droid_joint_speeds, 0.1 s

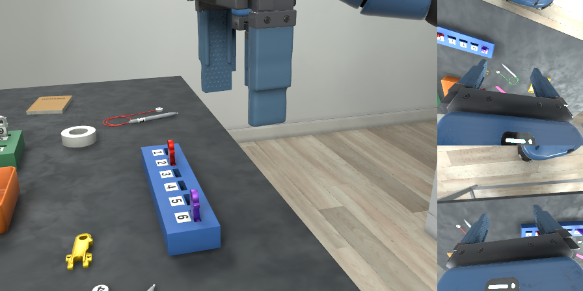R joints 38 0 115 0 -114 -38, 348 -424 132, 0 0 -100, 0 100 0, 94. L joints -35 30 85 0 -115 35, 505 -77 202, 0 0 -100, 0 100 0, 94. Torso joints 807. Camera 664 277 310, -34 -86 -38, -93 37 -1

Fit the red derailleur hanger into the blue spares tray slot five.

[0.00, 0.00, -0.02, 0.00, 0.01, 0.00, 0.43, 0.00, 0.01, -0.02, 0.00, 0.01, 0.00, 0.00, 0.000]
